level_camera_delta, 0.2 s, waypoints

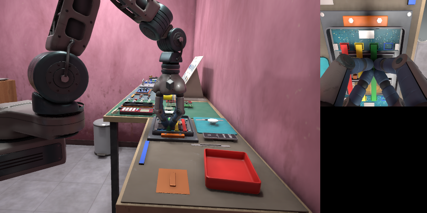R 35 204 706, 1 100 0, -67 0 74, 8, tips 0 -14 157, 14 0 157, 0 14 157, -12 0 158. Base. Camera 240, 1 21 98, 100 -3 0

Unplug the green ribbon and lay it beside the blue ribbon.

R498505500500500501492t500509496i489500494m500489494r510500493 B500500500
